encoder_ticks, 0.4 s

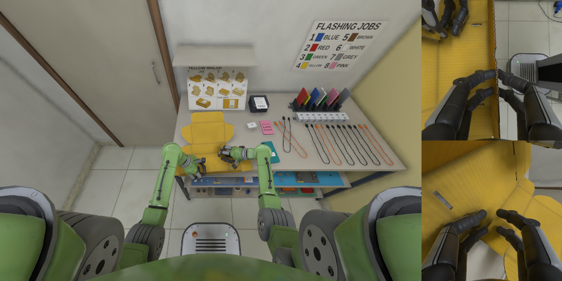R joints 7 -15 42 57 74 -86 -58, 523 -69 32, 32 69 -65, 27 59 76, 16, tips 18 -16 146, 18 16 146, -18 16 147, -18 -15 146. L joints -7 -28 50 76 63 -113 46, 410 49 49, 3 -44 -90, -100 0 -3, 0, tips 18 12 144, 18 0 143, -18 -1 143, -18 12 142. Torso joints 813. Base. Head 0 56. Camera 103 0 808, 56 0 -83, 0 -100 0
2127,1872,2528,2701,2892,1071,1385,16,18,-16,146,18,16,146,-18,16,147,-18,-15,146,1971,1726,2617,2916,2763,763,2572,0,18,12,144,18,0,143,-18,-1,143,-18,12,142,813,0,0,2048,2048,2685

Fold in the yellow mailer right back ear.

2147,1864,2538,2704,2905,1037,1389,23,18,-22,146,18,22,146,-18,24,147,-18,-22,146,1971,1728,2617,2914,2765,760,2571,0,18,-17,126,18,31,119,-18,32,118,-18,-22,119,813,0,0,2048,2049,2685
